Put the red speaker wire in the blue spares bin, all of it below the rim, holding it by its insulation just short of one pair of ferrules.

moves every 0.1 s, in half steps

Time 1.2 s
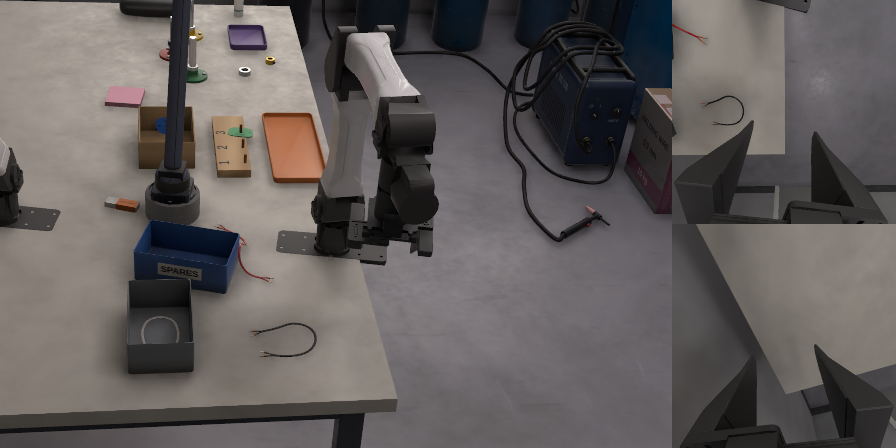C534 R369759571500600503600500497075 L541746597500600500600500497075

hold
L490500499500506500500
L472500495497514501500
L441498492496530501500
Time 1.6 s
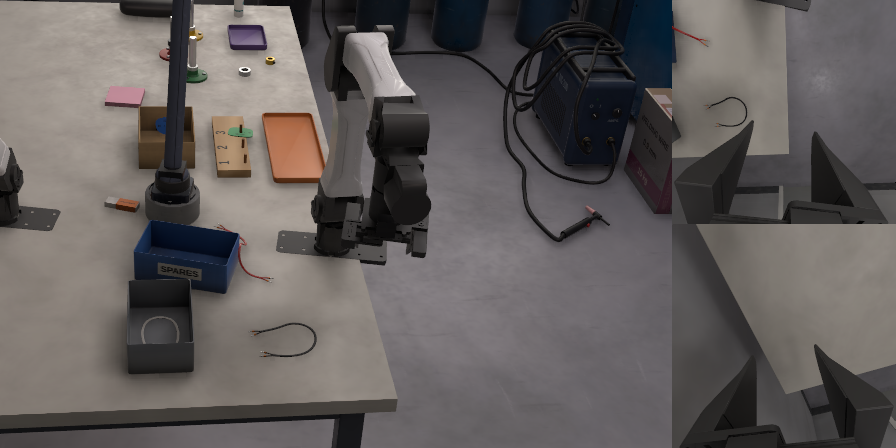C534 R369759571500600503600500497075 L538747597499600499600501492075

L408498491493550502500
L382500499490566503500
L371502510490572505496
L368504526492574506500
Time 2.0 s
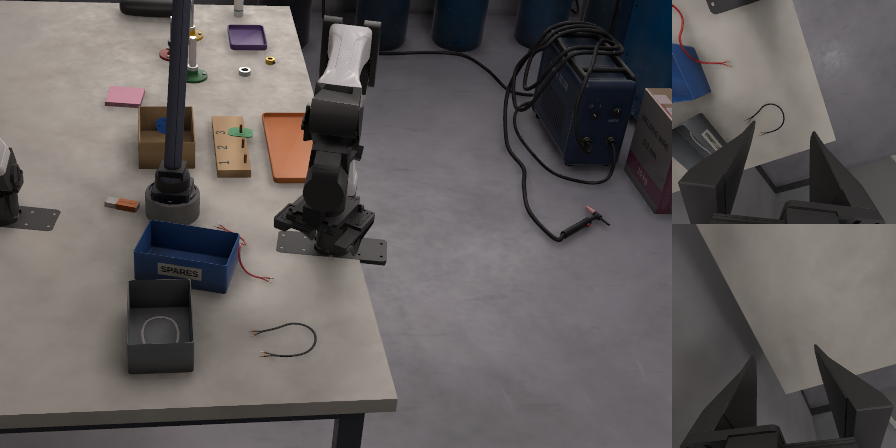C534 R369759571500600503600500497075 L515747597495600494588501452071

L372506540491576507494
L376510556493580508500
L387512569493580508493
L395516582493580508500
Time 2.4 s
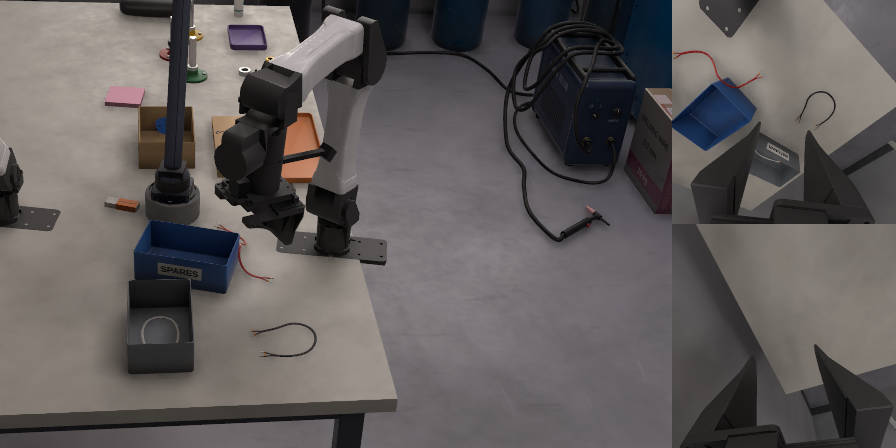C534 R369759571500600503600500497075 L492748608487599494553502415058

L409520591494580511493
L420522601496580511500
L432524610499580510489
L447530615499580510500
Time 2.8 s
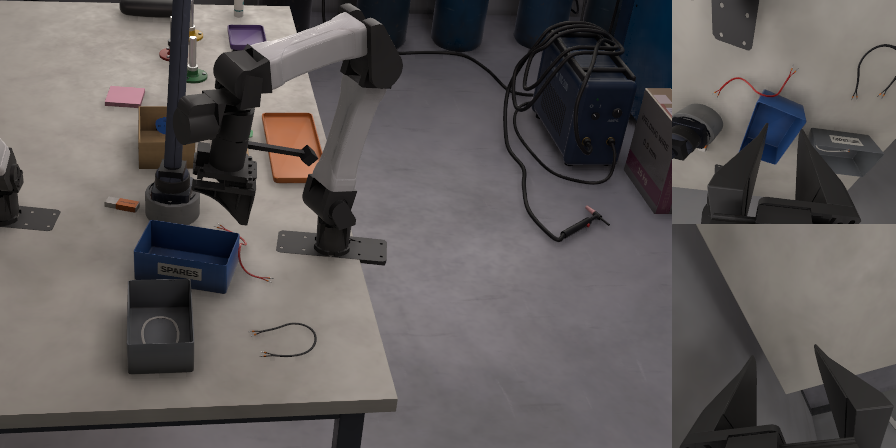C534 R369759571500600503600500497075 L476753627478598500504501400040

L462538620500580511494
L479552622500576511500
L495564617501572509500
L507574596502560507500
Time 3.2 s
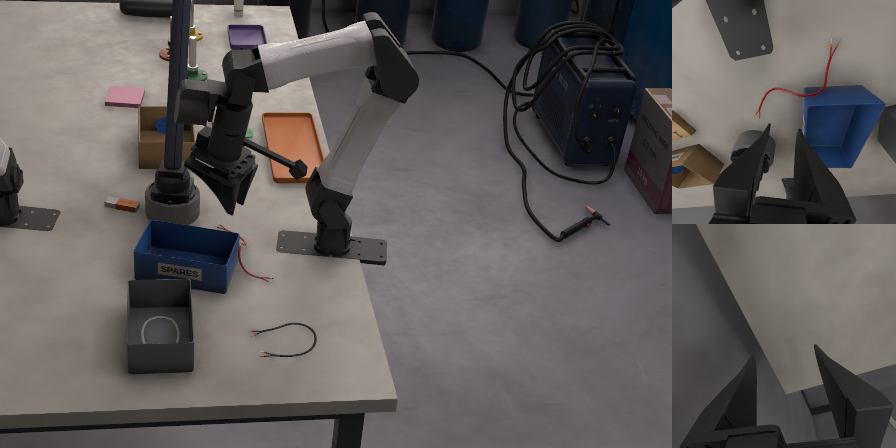C534 R369759571500600503600500497075 L472763650474596512457500410034

L512574568502544505500
L514562539501526503500
L510542518502514501500
L506522508
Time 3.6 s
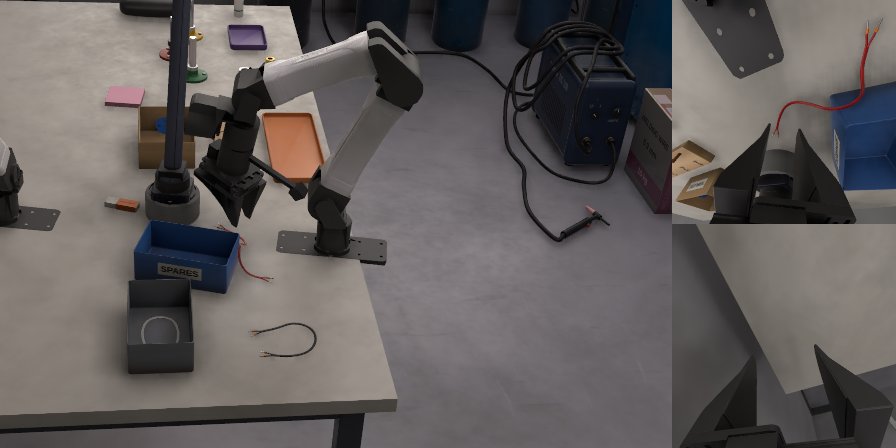C534 R369759571500600503600500497075 L474773656475595517444500417034

hold
L502504501
hold
hold
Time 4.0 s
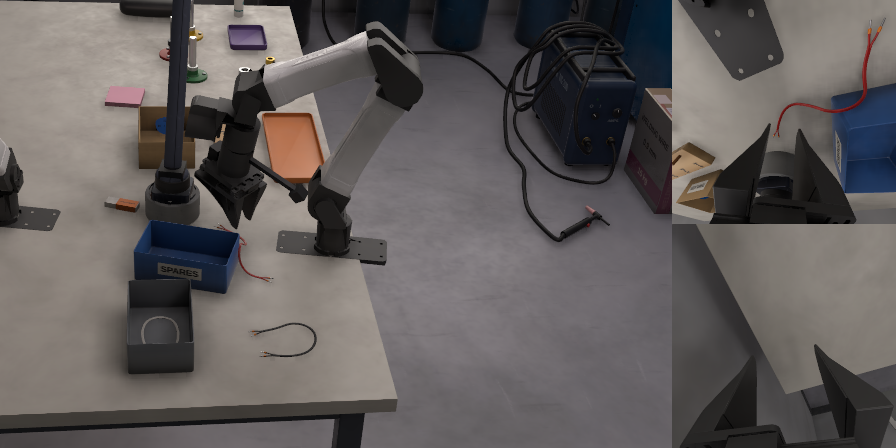C534 R369759571500600503600500497075 L474774656475595517444500417034

L494504511501502503500
L483506519501500504500
L476518526502498505500
L477534528502498507500
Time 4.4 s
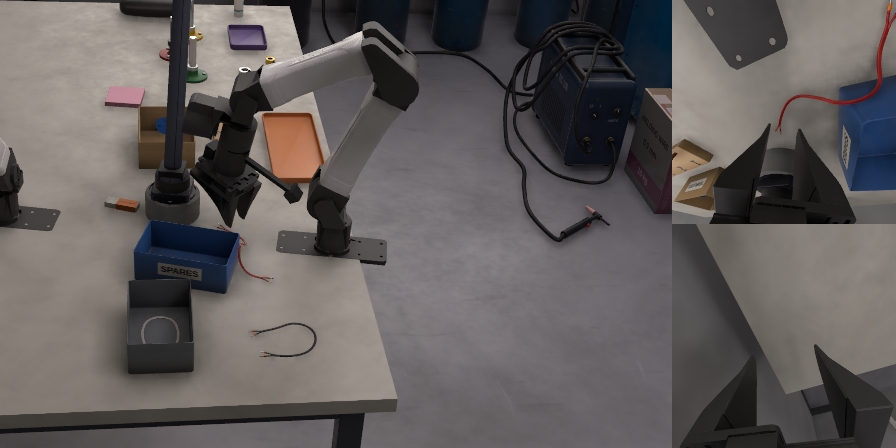C534 R369759571500600503600500497075 L470775660472594518444499417034

L486542521502498507500
L494540511
L501532503
L504526501
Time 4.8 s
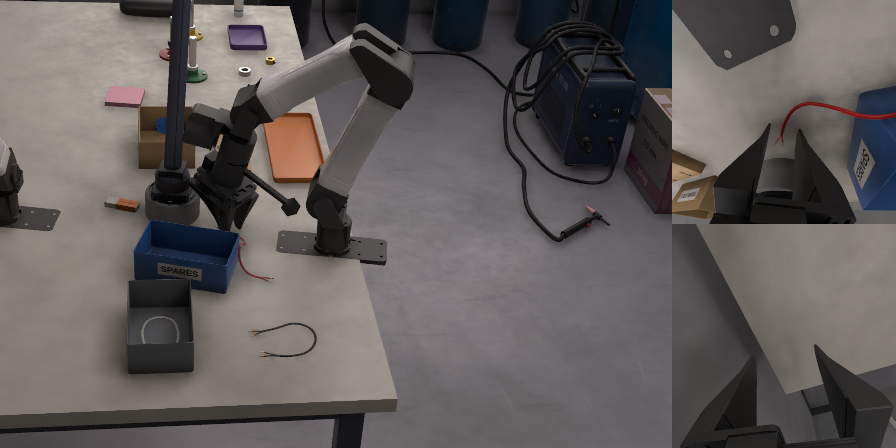C534 R369759571500600503600500497075 L469782662469593518444498417034

L506516500
L506516500500500500466
hold
hold
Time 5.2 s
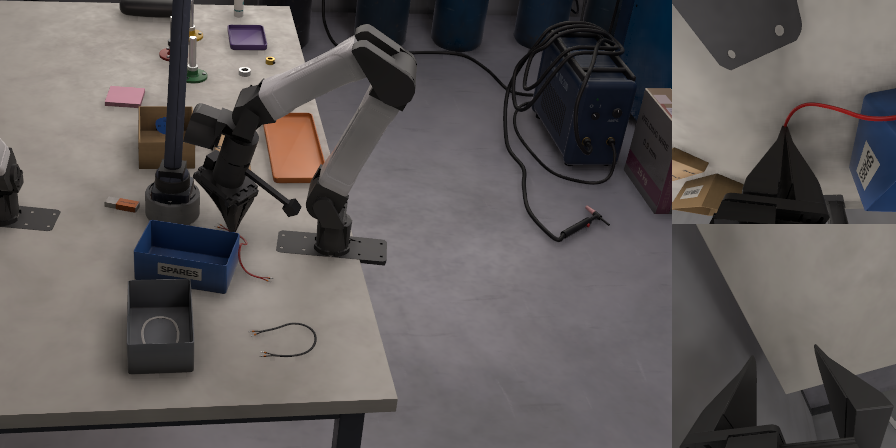C534 R369759571500600503600500497075 L470782663468593520444499417000

hold
hold
hold
L498504493
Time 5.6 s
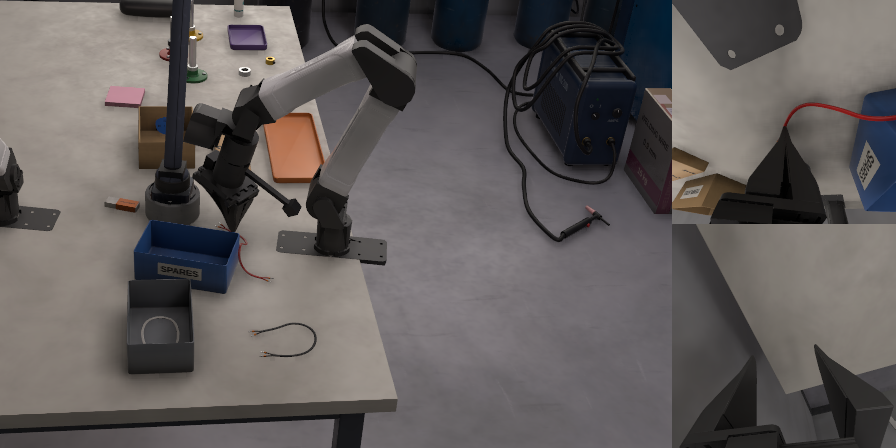C534 R369759571500600503600500497075 L470782662468593520444499417000

L491488495
L481450493496498499500
L467406491497494501500
L463372491499492504500
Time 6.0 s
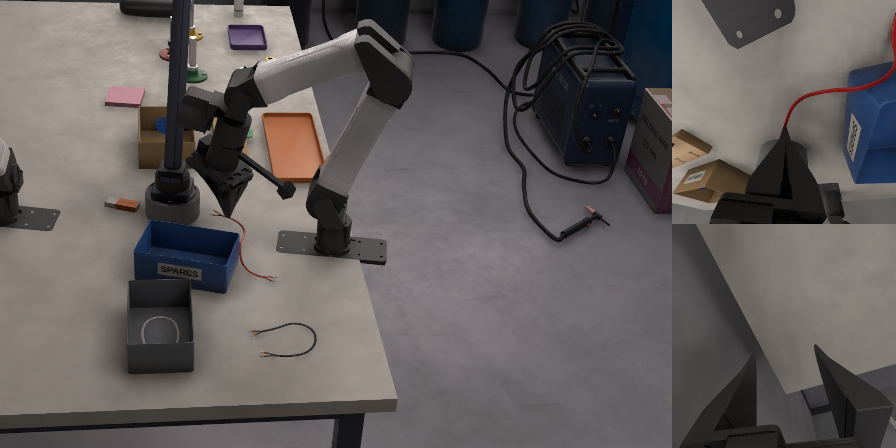C534 R369759571500600503600500497075 L467774662470593519445499416000

L469360487499486504500
L480360478497478501500
L481362470500470500500
L478368459501460503500
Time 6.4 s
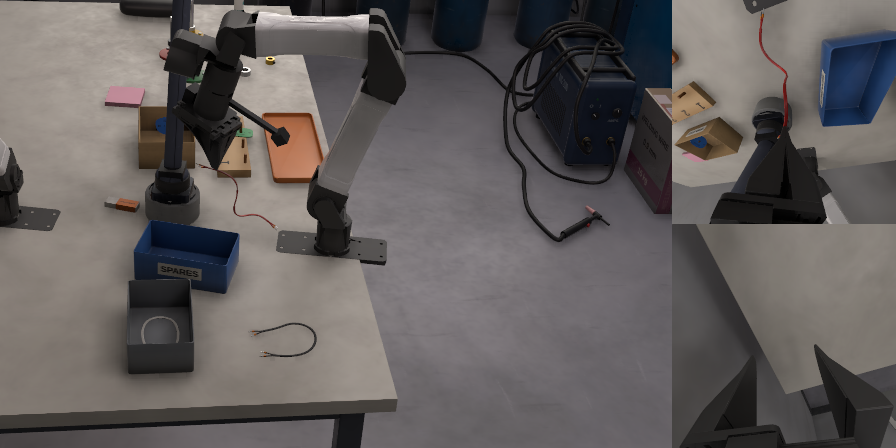C534 R369759571500600503600500497075 L461744658465593514458498409000

L468376446503450503500
L447398428504442506500
L426426415504440506500
L416462401503444503500
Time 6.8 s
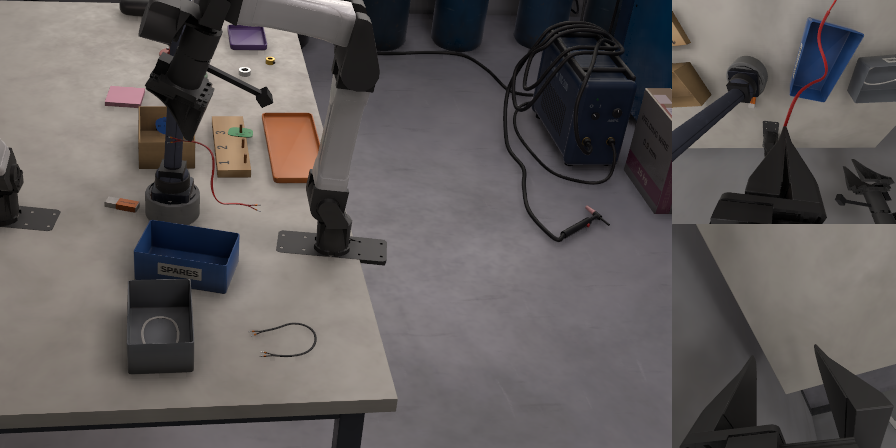C534 R369759571500600503600500497075 L452727646459591504489499401000

L419488398504452501500
L432506402502464501500
L449512416500474500500
L464514441500482500500
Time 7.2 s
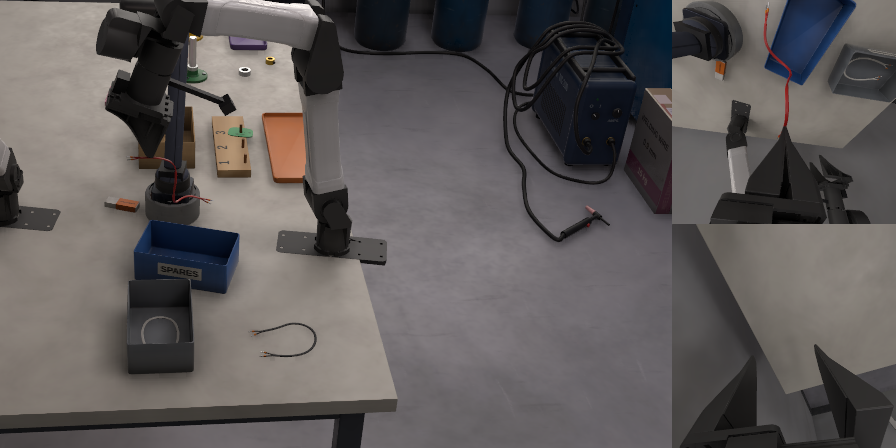C534 R369759571500600503600500497075 L438727628458591495514502401000

L478510460500488500500
L487506476
hold
hold
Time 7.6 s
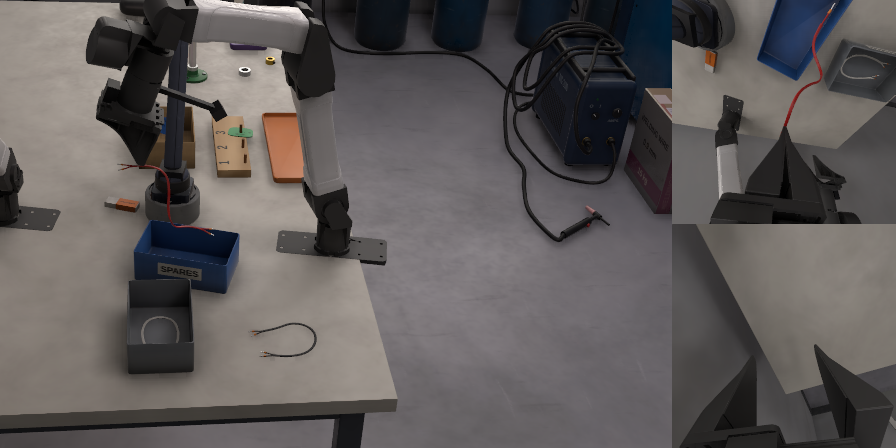C534 R369759571500600503600500497075 L436728624458591494517502402000

hold
hold
hold
hold
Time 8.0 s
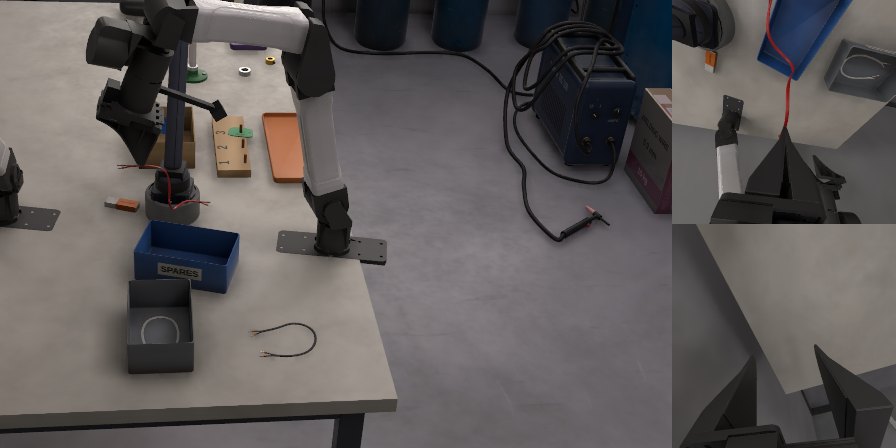C534 R369759571500600503600500497075 L436728624458591494517502402000

hold
hold
hold
hold
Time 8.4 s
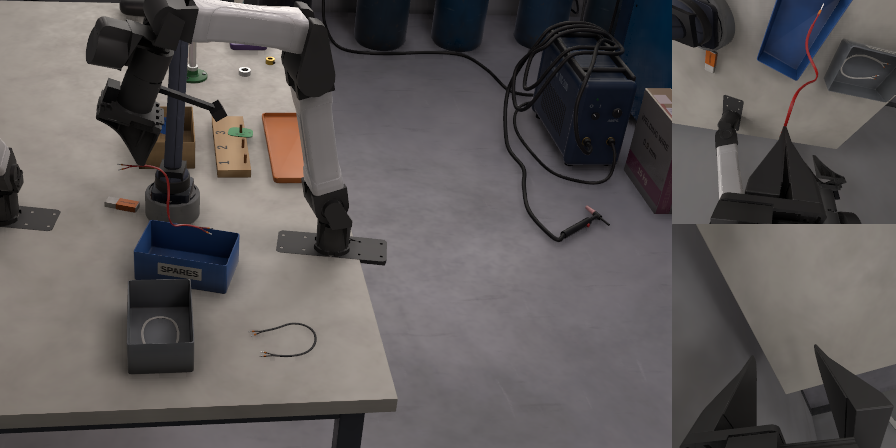C534 R369759571500600503600500497075 L436728624458591494517502402000

hold
hold
hold
hold
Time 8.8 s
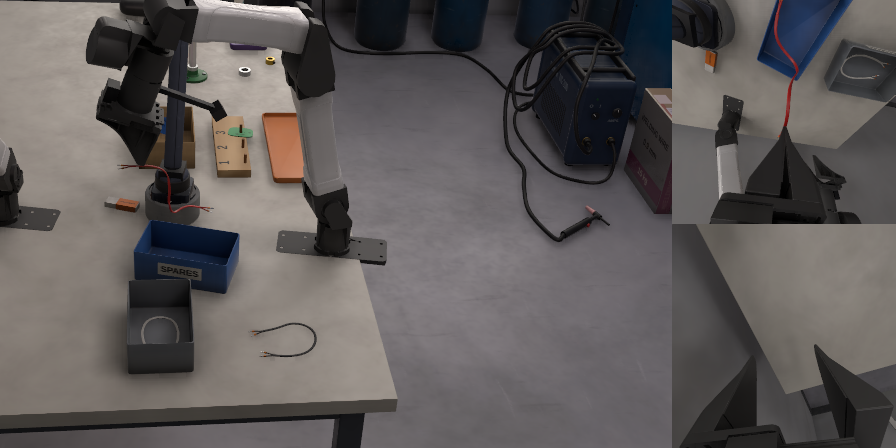C534 R369759571500600503600500497075 L436728624458591494517502402000

hold
hold
hold
hold
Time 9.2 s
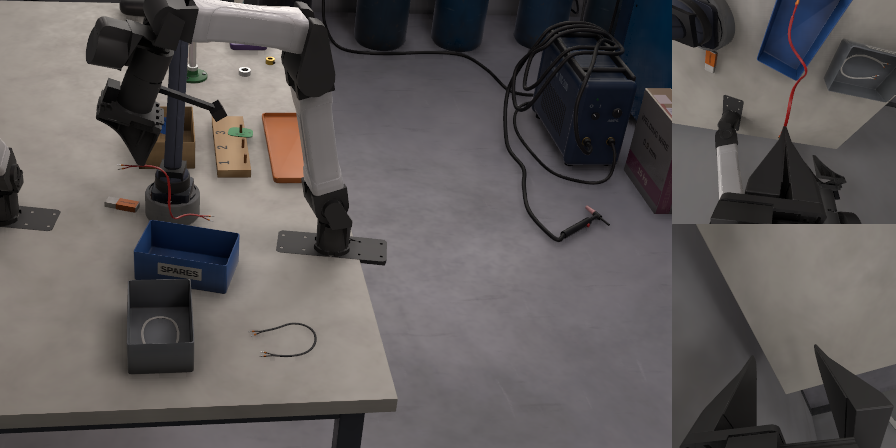C534 R369759571500600503600500497075 L436728624458591494517502402000

hold
hold
hold
L495512496
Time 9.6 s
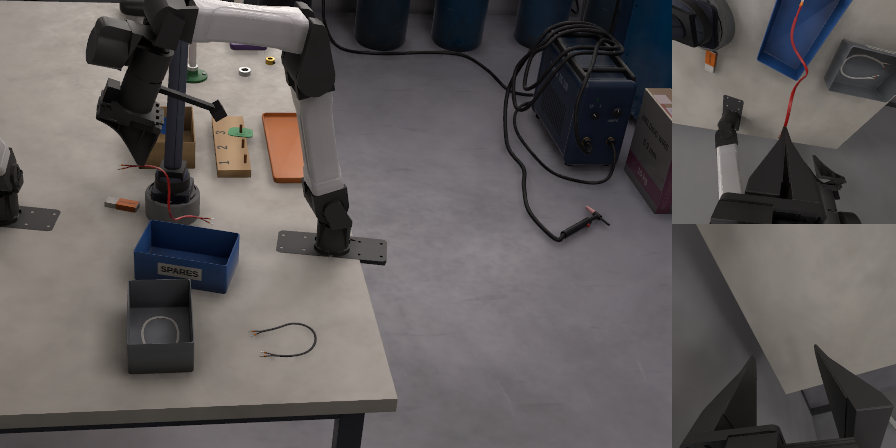C534 R369759571500600503600500497075 L435728624458591494517502402000

L493526495
L494552494
L500568494501496498500
L519570494499496497500
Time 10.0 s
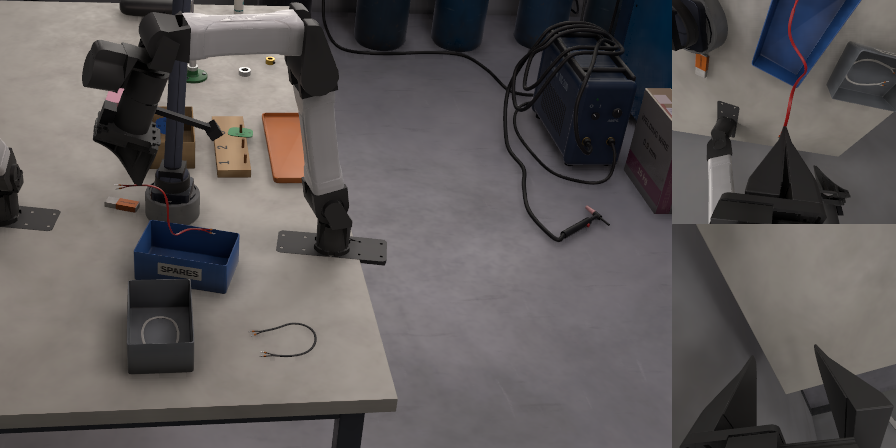C534 R369759571500600503600500497075 L435739624460591494518502402000

L537562496498494499500
L555556500496496499500
L563552501
L566552504497500497500
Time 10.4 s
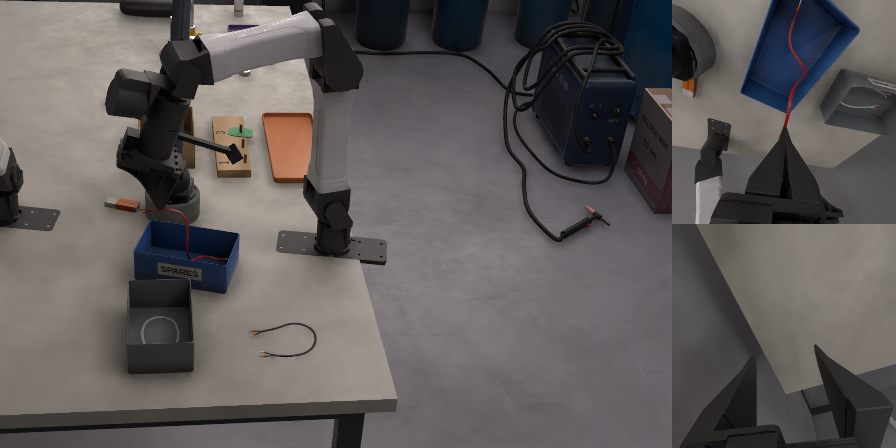C534 R369759571500600503600500497075 L443748624460592492520500402000

L566552506497502497500
L558554510497506497500
L547556510497510497500
L527560507497514497500
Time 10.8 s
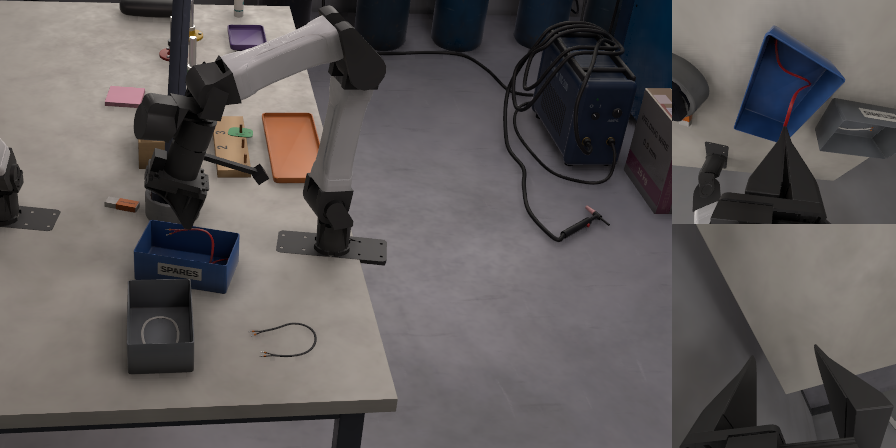C534 R369759571500600503600500497075 L454759625462592492517498401000

L511562506497516497500
L492558504497514497500
L478554503497512497500
L470550502499510497500
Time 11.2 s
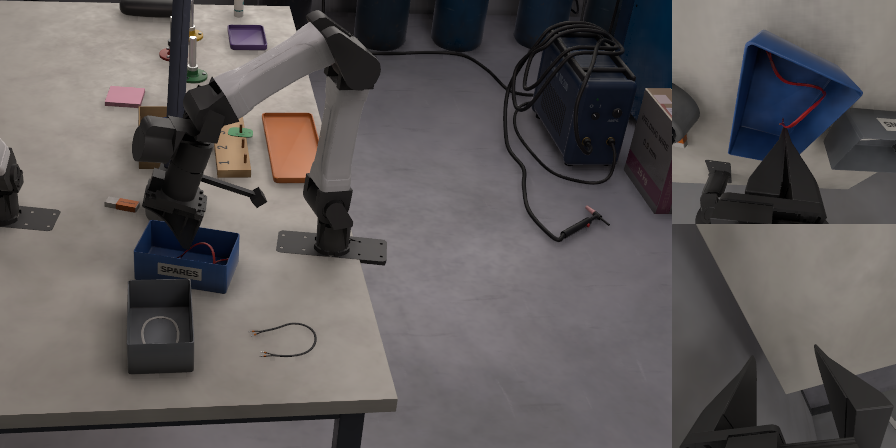C534 R369759571500600503600500497075 L452770626463593493507496400000

L470548500499508497500
L475542498499506497500
L479538499
L487530500
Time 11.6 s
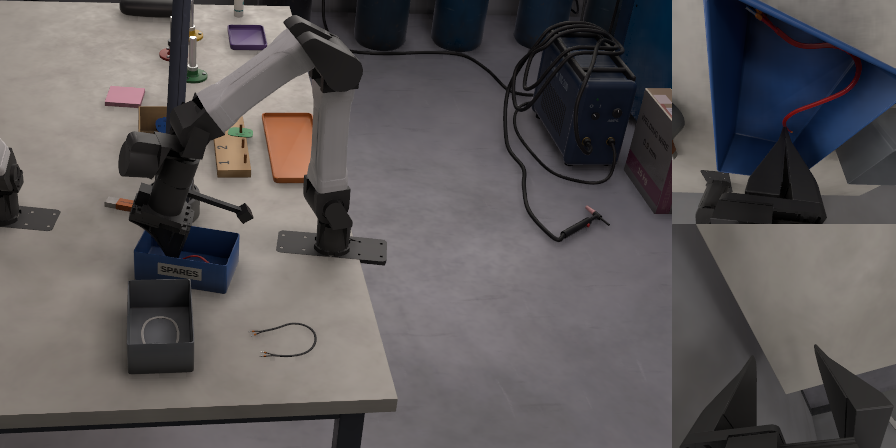C534 R369759571500600503600500497075 L447777626463593494504495400000

L493522502501502498500
hold
hold
L502506501
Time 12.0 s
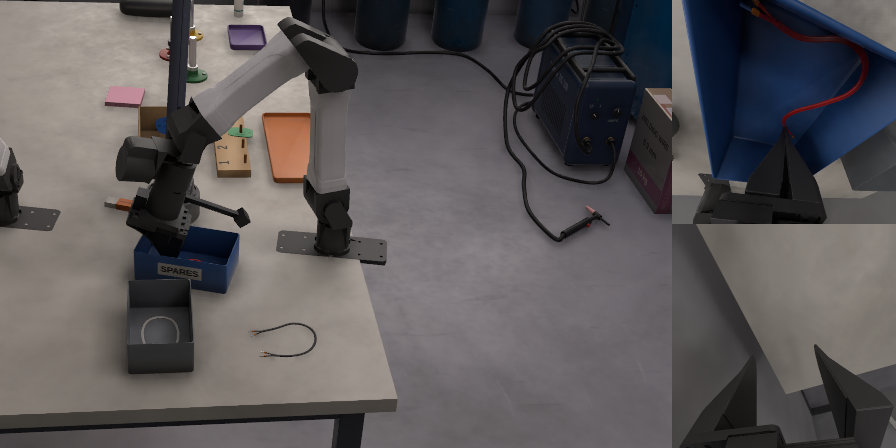C534 R369759571500600503600500497075 L446779626463593494504495400000

hold
hold
L502504501500502500524
hold
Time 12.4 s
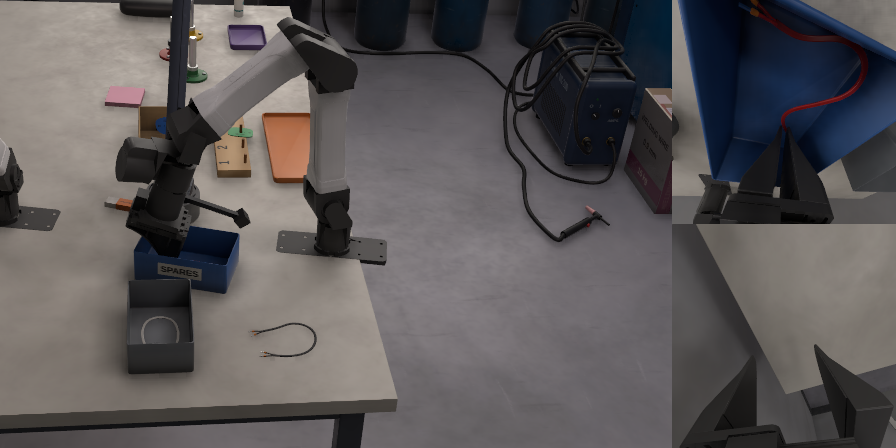C534 R369759571500600503600500497075 L446779625463593494504495400017

hold
hold
L501502503
L501492503
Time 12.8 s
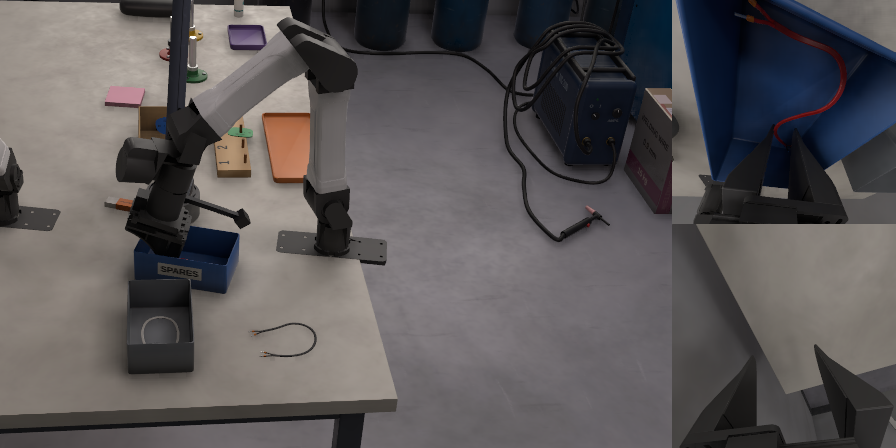C534 R369759571500600503600500497075 L446779626463593494503495400024

L501476503500500500519
L499444502
L500410500499500502536
L515384499499492502500
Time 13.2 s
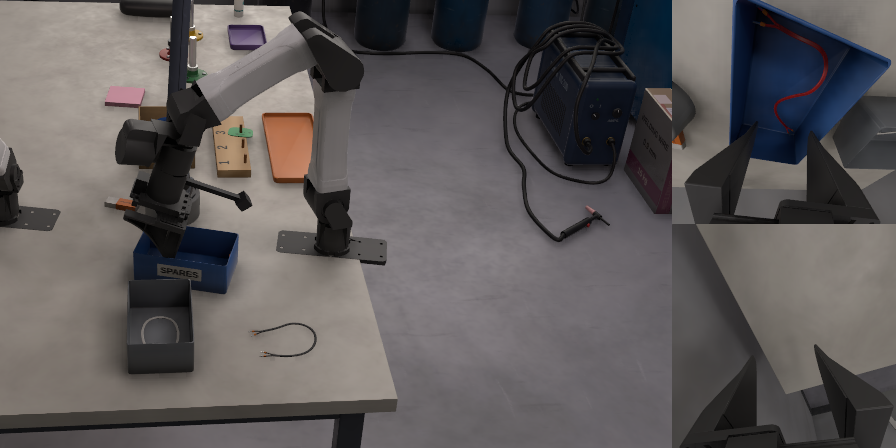C534 R369759571500600503600500497075 L447768626464593494504495400069

L542380502499484502510
L580402502500482500500
L613430499500482500500
L628458496500482500500
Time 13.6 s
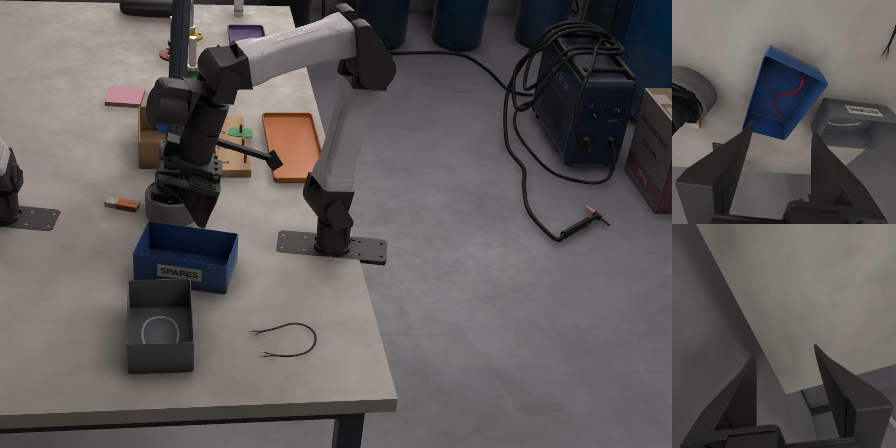C534 R369759571500600503600500497075 L463751626464593490515495401074

L626476497500486500500
L602492500501490498500
L568498500
L536500500
